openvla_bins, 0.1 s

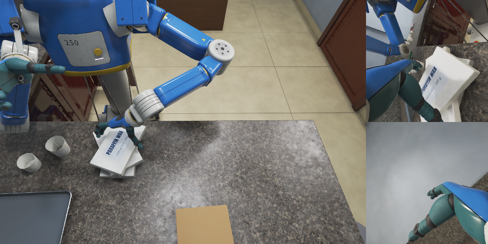R -271 -71 384, 92 21 -33, -39 58 -71, 96, tips 15 -12 123, 21 106 124, 4 106 125. L -223 74 760, -14 83 54, 95 28 -17, 96, tips 15 35 108, 21 -127 109, 4 -128 110. Camera 1558, 1 -54 -84

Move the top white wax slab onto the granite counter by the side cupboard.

128 128 128 128 128 128 255 128 128 128 128 128 128 128 128 128 128 130 131 128 128 128 255 128 127 129 128 129 129 128 129 129
